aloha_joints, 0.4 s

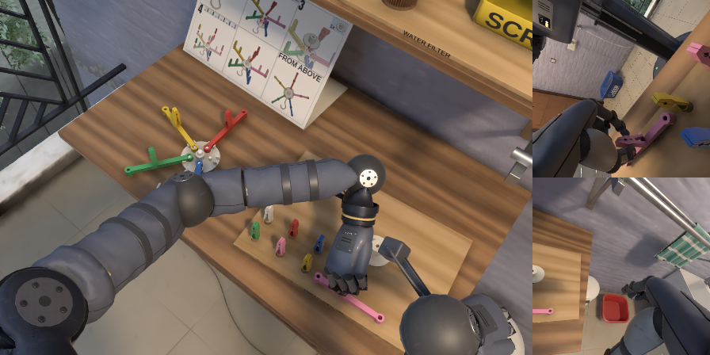R joints 93 13 -74 93 -122 98 -106, 561 29 282, 0 0 -100, 100 0 0, 96, tips 15 -12 123, 21 106 124, 4 106 125, -13 107 122, -28 104 102. L joints 56 36 -48 66 104 -102 -131, 547 201 68, 19 -40 -90, 86 52 -5, 2, tips 20 -31 125, 21 -59 125, 6 -38 69, -10 -40 66, -21 -39 60. Torso joints 684. Camera 226 -43 957, 26 49 -83, 91 -40 4
[0.981, 0.620, -0.836, 1.157, 1.811, -1.788, -2.278, 0.02, 0.020, -0.031, 0.125, 0.021, -0.059, 0.125, 0.006, -0.038, 0.069, -0.010, -0.040, 0.066, -0.021, -0.039, 0.060, 1.632, 0.220, -1.299, 1.632, -2.137, 1.712, -1.850, 1.00, 0.015, -0.012, 0.123, 0.021, 0.106, 0.124, 0.004, 0.106, 0.125, -0.013, 0.107, 0.122, -0.028, 0.104, 0.102, 0.684]

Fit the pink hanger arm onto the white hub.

[0.989, 0.623, -0.831, 1.165, 1.817, -1.796, -2.265, 0.00, 0.022, -0.040, 0.123, 0.021, -0.055, 0.124, 0.006, -0.037, 0.070, -0.010, -0.039, 0.066, -0.021, -0.039, 0.060, 1.632, 0.220, -1.299, 1.632, -2.137, 1.712, -1.850, 1.00, 0.015, -0.012, 0.123, 0.021, 0.106, 0.124, 0.004, 0.106, 0.125, -0.013, 0.107, 0.122, -0.028, 0.104, 0.102, 0.685]
